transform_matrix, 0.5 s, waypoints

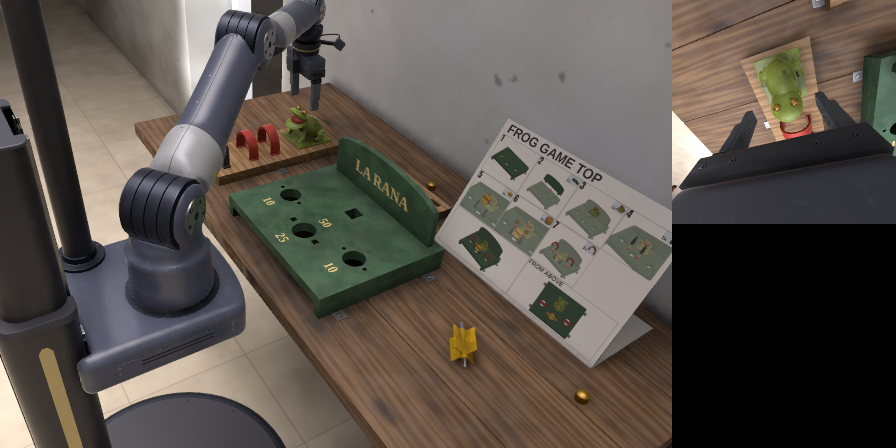R 575 411 144, 0 0 -100, 0 -100 0, 86. Base. Camera -185 -812 832, 47 65 -60, 83 -55 7
matrix: 1.000 -0.003 0.002 0.575 -0.003 -1.000 -0.004 0.411 0.002 0.004 -1.000 0.144; gripper: 0.086
base: 0.000 0.000 0.000

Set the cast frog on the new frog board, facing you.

matrix: 1.000 0.006 -0.003 0.577 0.006 -1.000 0.003 0.411 -0.003 -0.003 -1.000 0.121; gripper: 0.082
